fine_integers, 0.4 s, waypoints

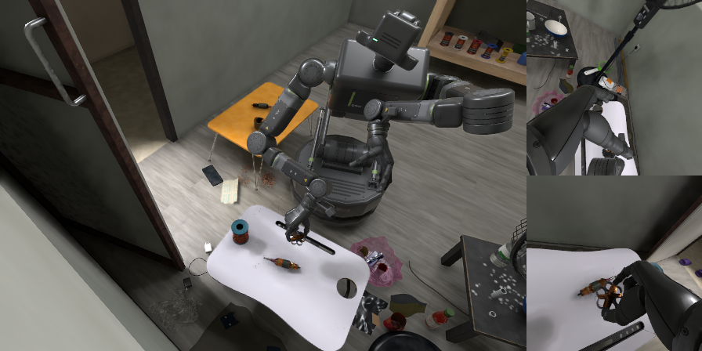R 570 -159 402, 22 15 -97, 57 -82 0, 32, tips 15 13 124, 16 76 125, 6 45 62, -10 42 56, -22 41 51. L 479 15 714, 77 -48 -41, -33 -86 38, 96, tips 15 12 123, 21 -106 124, 4 -106 125, -13 -107 122, -28 -104 102. Camera 1119 -167 1401, -62 -15 -77, -25 97 1
57046,-15878,40249,-29008,-9047,-3858,3243,1496,1314,12435,1558,7646,12534,615,4469,6243,-1000,4218,5635,-2163,4146,5143,47863,1529,71408,22777,-1425,12933,9600,1503,1195,12310,2112,-10563,12425,396,-10616,12531,-1257,-10692,12153,-2815,-10436,10223

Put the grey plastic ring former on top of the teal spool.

55348,-31786,41090,-29834,-6800,-3964,1700,1529,2570,12238,1674,6350,12325,615,4471,6234,-1045,4173,5680,-2095,4059,5209,47879,1509,71410,22773,-1420,12947,9600,1503,1195,12310,2112,-10562,12425,395,-10616,12531,-1257,-10692,12153,-2815,-10436,10223
